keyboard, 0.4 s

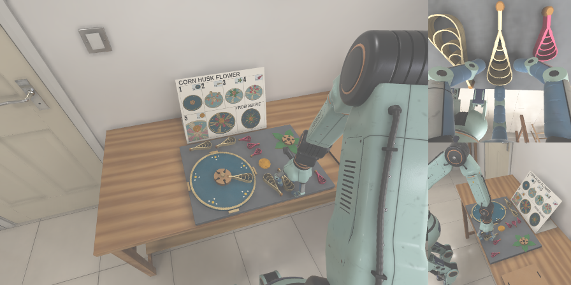R 298 716 391, 0 100 0, 98 0 -21, 47, tips 0 -32 146, 27 15 147, -27 15 146. Base. Camera 755, 0 76 65, 100 0 0

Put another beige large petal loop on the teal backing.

> f1 x14 thumb 0 5 0 index -6 -3 0 middle 4 -2 0
